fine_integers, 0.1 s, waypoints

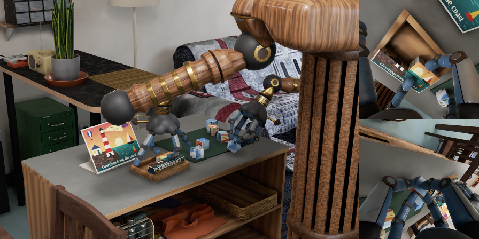R 486 15 66, -7 65 -76, 30 74 60, 35, tips 0 -28 178, 20 0 176, 0 27 178, -19 0 175. L 508 348 52, 0 0 -100, 95 31 0, 45, tips 0 32 163, 141 0 161, 0 -33 163, -140 0 163. Base. Camera -1192 1175 857, 84 -44 -33, -47 -88 0
48645,1511,6645,-3831,-27705,-10031,3509,0,-2765,17847,2007,15,17567,-18,2704,17838,-1925,-29,17511,50785,34791,5208,18513,25377,-4,4518,0,3225,16269,14137,-6,16124,35,-3253,16274,-13985,-12,16252,0,0,0

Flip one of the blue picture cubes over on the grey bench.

48608,1495,6615,4816,-29407,-11120,2108,0,-2027,17507,1722,17,17465,-11,1485,17252,-1532,-20,17319,50855,34780,5484,18479,25335,-86,4545,0,3235,16269,14538,-6,15769,35,-3321,16268,-14535,-12,15809,-9,53,6
